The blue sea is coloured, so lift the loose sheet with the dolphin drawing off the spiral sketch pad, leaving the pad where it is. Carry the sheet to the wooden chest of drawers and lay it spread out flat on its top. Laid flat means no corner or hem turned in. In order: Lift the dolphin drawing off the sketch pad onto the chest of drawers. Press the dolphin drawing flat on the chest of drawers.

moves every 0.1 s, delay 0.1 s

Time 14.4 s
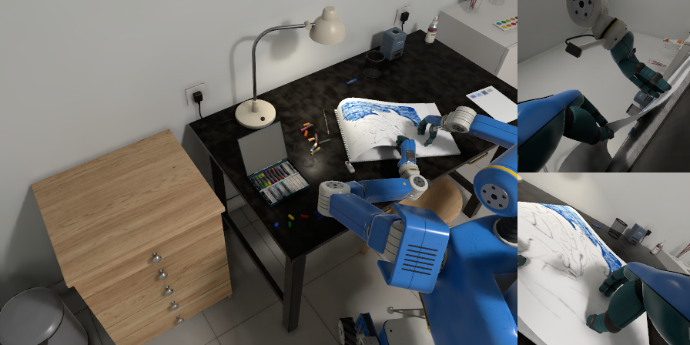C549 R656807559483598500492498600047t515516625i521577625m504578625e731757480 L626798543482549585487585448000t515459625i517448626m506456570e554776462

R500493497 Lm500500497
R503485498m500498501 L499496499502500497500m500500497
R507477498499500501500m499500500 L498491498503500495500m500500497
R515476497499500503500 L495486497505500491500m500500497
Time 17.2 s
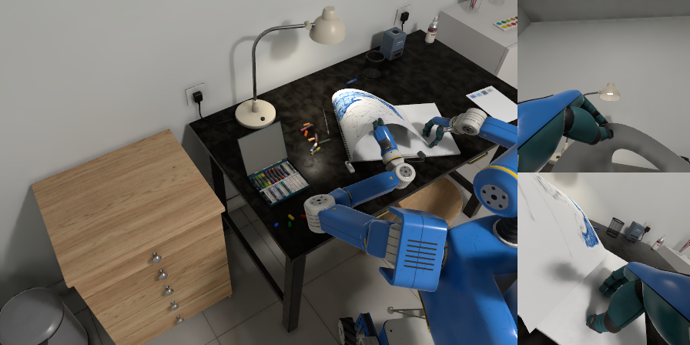C549 R660807556474596499492499600046t515516625i521577625m504576624e737759476 L604770543507518598564575481000t514458625i517448626m506455563e543781452

hold
Rm500504502
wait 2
Rm500505503
hold
L500497501
L499491504499500500500
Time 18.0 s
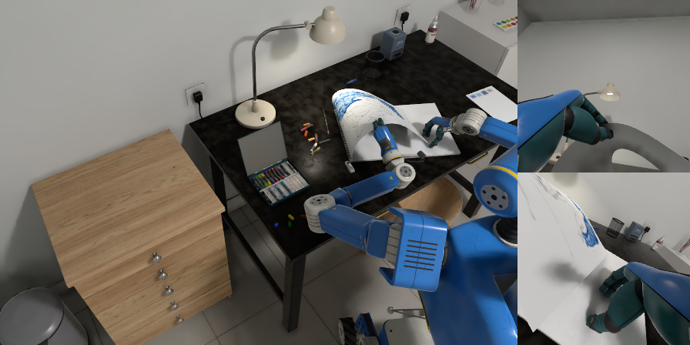C549 R660806556474596499492499600046t515516625i521577625m504576625e738759476 L604770543507518598564575481000t514458625i517448626m506455563e543781452

Rm500506503 L498485507
L497481509499501500500
L498479509499501500500e498487506
Rm500507502 L498478509e498485507
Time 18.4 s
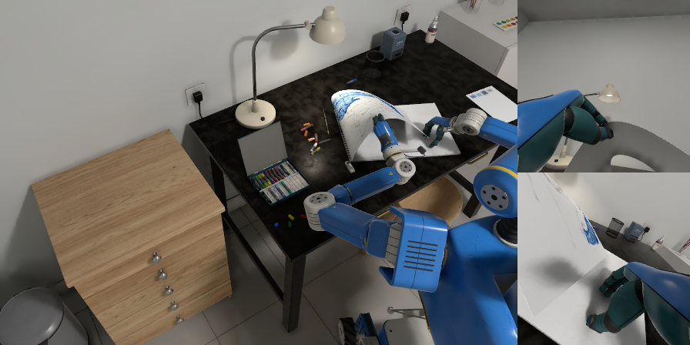C549 R660806556474596499492499600046t515516625i521577625m504576625e738759476 L603765545507519598564575481000t514458625i517448626m506455563e543779453

L498477509499501500500
Rm500508502 L498477509499501501500
L498477509499501501500
L498478508
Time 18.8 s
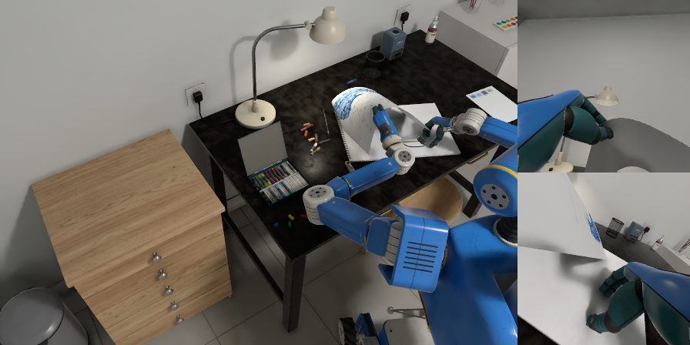C549 R660806556474597499492499600046t515516625i521577625m504576625e738758476 L603757549508521597563574479000t514458625i517448626m506455563e542774455

Rm500509502 L498478508499501500500
L498478508e498486506
L498477509499501501500
L497477508
